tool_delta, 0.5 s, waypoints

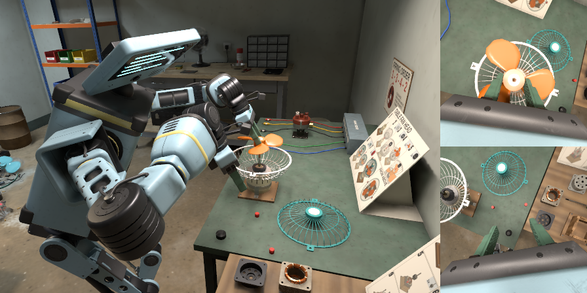R 29 428 690, 40 91 13, 29 0 -96, 66. L 124 446 1003, 48 87 -8, -19 1 -98, 43. Base. Camera 1467, -2 43 90, 100 4 0

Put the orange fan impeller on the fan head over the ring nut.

R500500500 L492513515498501501490
